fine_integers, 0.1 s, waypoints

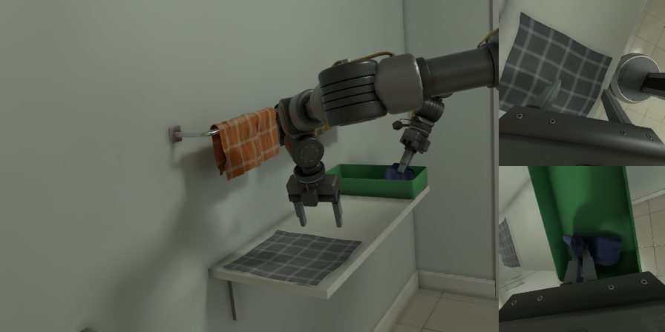R 584 -311 890, 30 44 -85, 1 -89 -46, 6. L 598 228 911, 6 -33 -94, -98 -19 0, 76. Base. Camera 41 1253 1339, 57 -79 -23, -82 -56 -12
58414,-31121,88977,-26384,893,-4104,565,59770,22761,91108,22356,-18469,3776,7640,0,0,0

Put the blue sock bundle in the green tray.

58208,-32382,88215,-25240,1076,-3986,335,59802,22763,91118,22416,-18535,3747,7640,45,0,2
